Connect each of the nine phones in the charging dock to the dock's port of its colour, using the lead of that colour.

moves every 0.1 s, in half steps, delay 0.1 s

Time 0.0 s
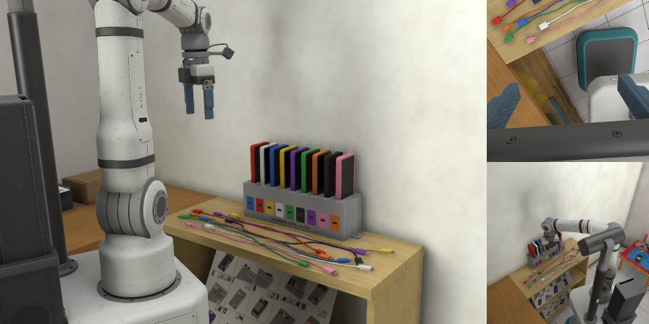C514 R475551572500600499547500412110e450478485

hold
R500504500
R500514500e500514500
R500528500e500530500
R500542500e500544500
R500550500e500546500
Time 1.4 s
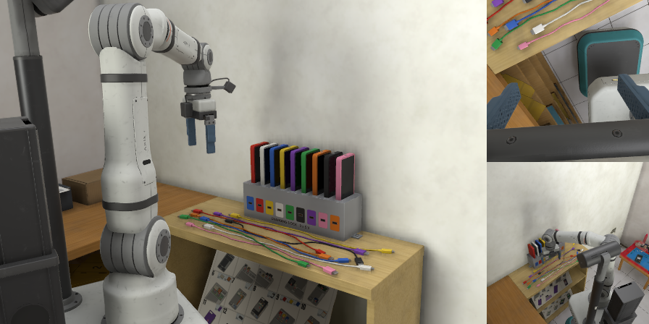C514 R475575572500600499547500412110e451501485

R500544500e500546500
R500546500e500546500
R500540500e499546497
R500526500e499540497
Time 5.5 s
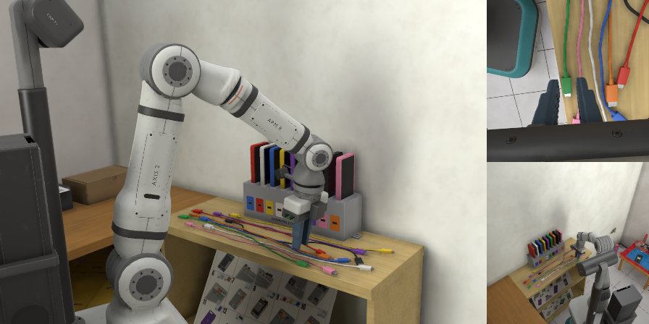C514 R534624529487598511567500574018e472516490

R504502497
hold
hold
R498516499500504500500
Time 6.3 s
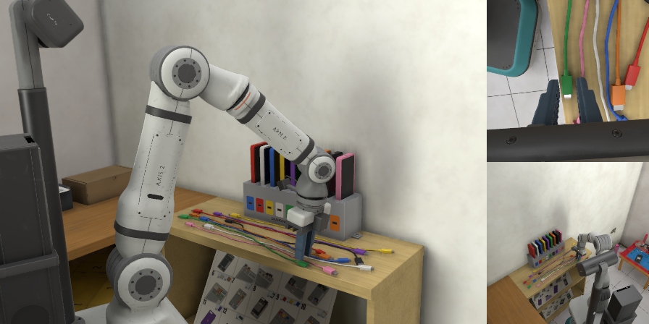C514 R534631528487598512569500572018e474517491

R498528499
R500516500
R500514500499500502482
hold
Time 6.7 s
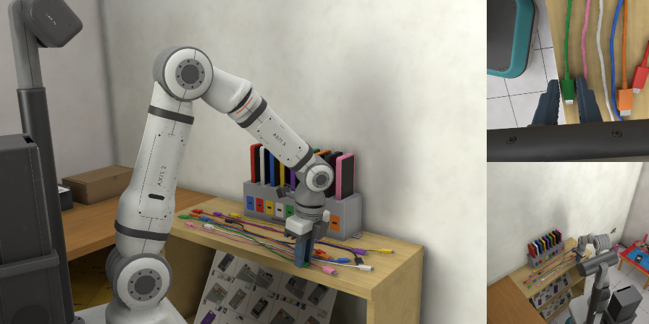C514 R534634527489599513570499572018e476517492

hold
hold
hold
hold
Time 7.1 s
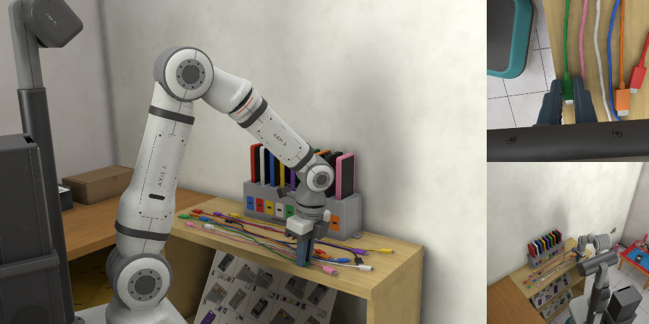C514 R535634528489599513570498572011e476517492

R498500495
R507488492496498503500
R536484481496492503500
R566484472500486500500
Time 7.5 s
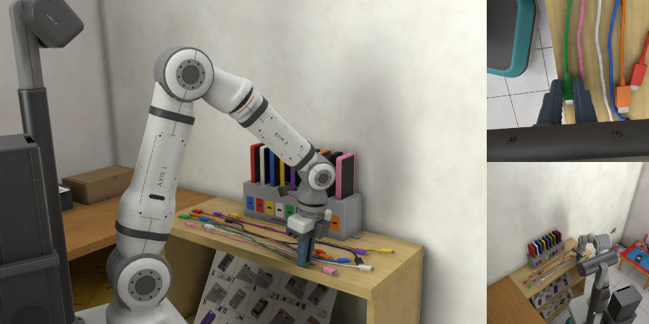C514 R536633527488599512569500572011e476517492

R592488462500482500500
R600492459500480500500
R595496461498480499500
R577504467500484500500
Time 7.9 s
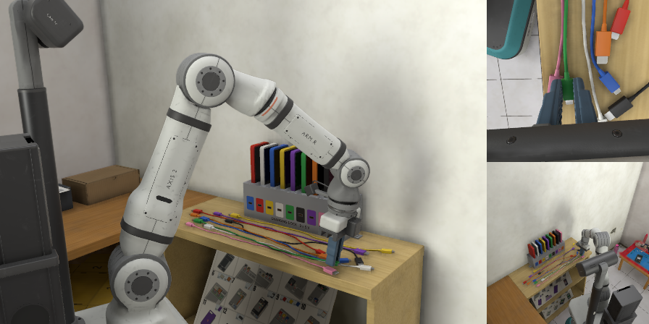C514 R553631520486598510559500581011e486521492

R546514480500490500500
R521522491
R505518498
R500508500499500497500
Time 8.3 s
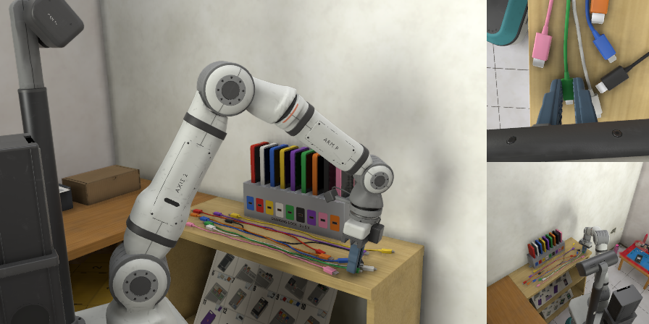C514 R562634516485598509554500584011e495525492

hold
hold
hold
R500500500500500500510
R500500500500500500507
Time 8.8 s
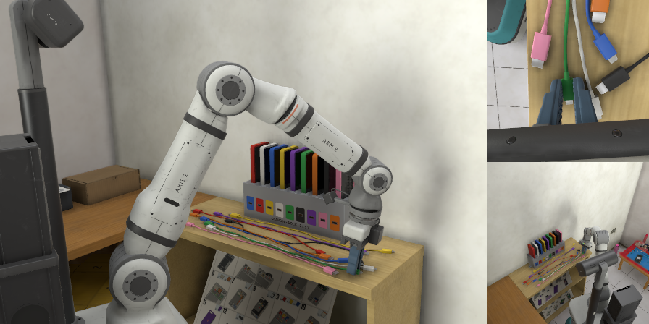C514 R562634516486599509554500584011e495525492

hold
hold
R499490502
R496476503
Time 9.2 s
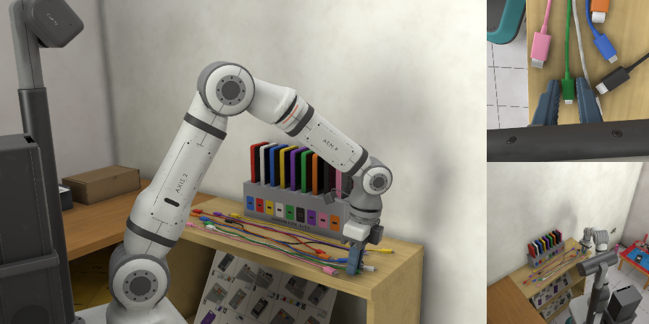C514 R562634516486599509554500584018e495525492

R485468515502502501500
R464470537501506503503
R441478561501508503500
R423486576501508503500
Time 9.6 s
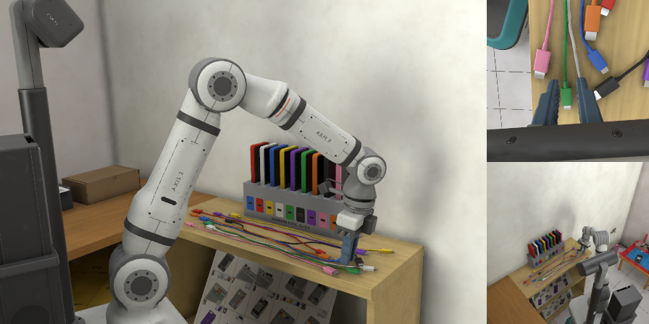C514 R556628523485598510557500582021e489522493

R416492582501508503500
R414494585501506503500
R413496587503506502500
R413496587503506502500
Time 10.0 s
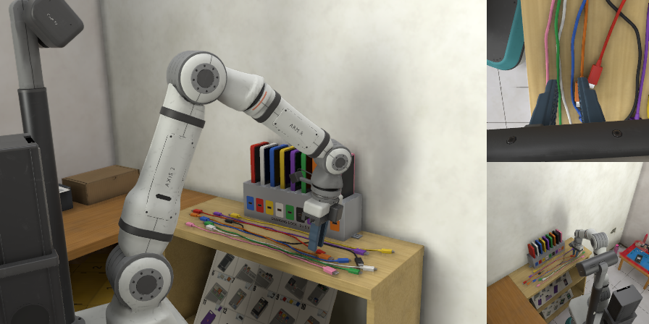C514 R541627537485598511560501580021e482520496

R412496584503508504500
R412496584501508503500
R412496584503506504500
R412496584503506502500
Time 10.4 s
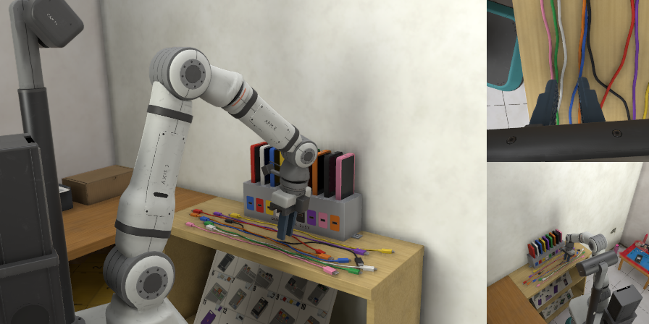C514 R522626556484598513564501577021e472518499

R412496584503506502500
R411496583502508501500
R411494583503508504500
R411494583503508504500
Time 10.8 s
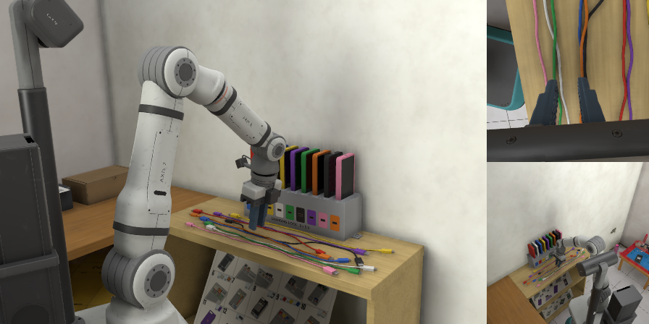C514 R504626572484598514568501573021e467517503

R411494583503510504500
R409496582503512502500
R412496581505514503500
R413496582505514503500
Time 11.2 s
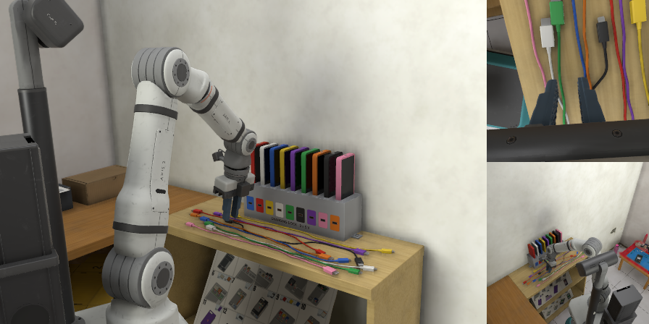C514 R488625586484597516573501569021e463518507

R426498571505512503500
R446500552503508502500
R470500529
R488498514
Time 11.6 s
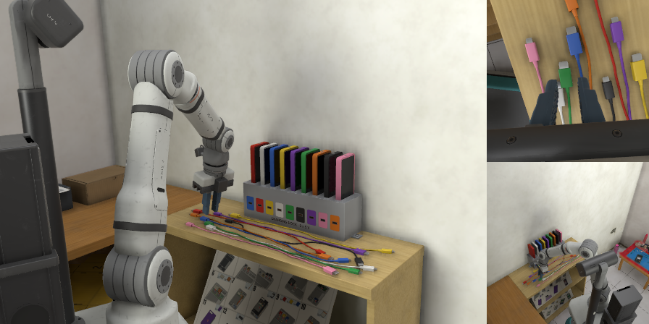C514 R475625599484597520577500563021e460519512

hold
hold
hold
R498512499500496500500
R496524500500492500500
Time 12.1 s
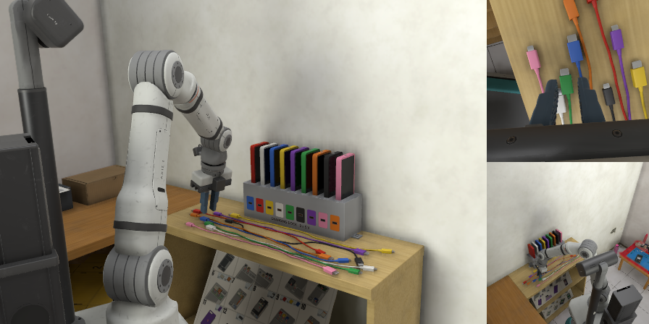C514 R475624600484597520577500563021e460519514

R493536501500490500500
R494536499500492500500
R497532496
R503524495500498500500
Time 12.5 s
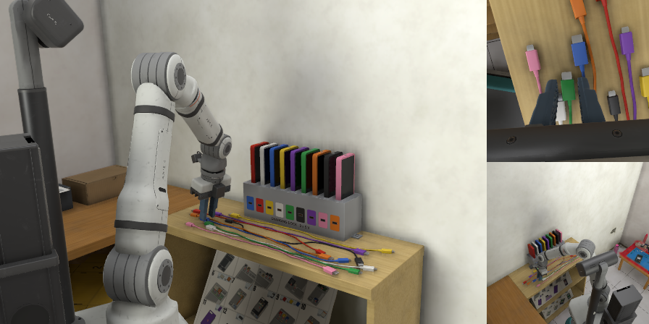C514 R473630600483597519574500567021e461520517

R507514492
R510504490
R508500490
hold
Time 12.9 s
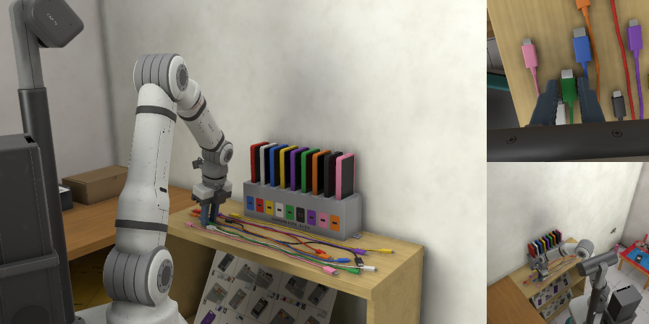C514 R475634598482597519573500568021e462521517

R500500500
R500500500500500500478
hold
R500500500
